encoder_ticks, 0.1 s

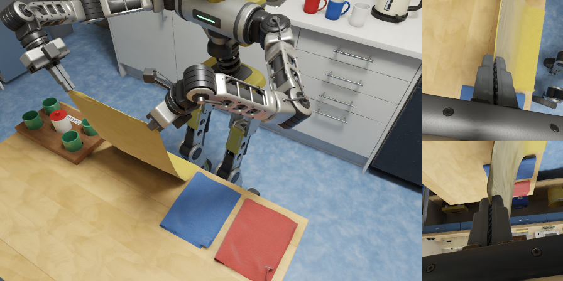R joints 89 26 -62 54 -73 94 112, 572 -112 1138, -3 62 -79, -98 -16 -8, 2. L joints 74 43 -44 84 98 -93 -44, 526 180 1138, 16 -60 -79, -98 -15 -9, 2. Torso joints 448. Base. Camera 886 656 1691, -54 -44 -72, -64 77 1
3057,2343,1341,2665,1222,3118,3320,2,2889,2538,1548,3005,3159,994,1548,2,448,0,0,2048

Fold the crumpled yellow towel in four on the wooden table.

3044,2326,1333,2633,1201,3087,3281,0,2873,2532,1540,2985,3128,1021,1511,0,448,0,0,2048
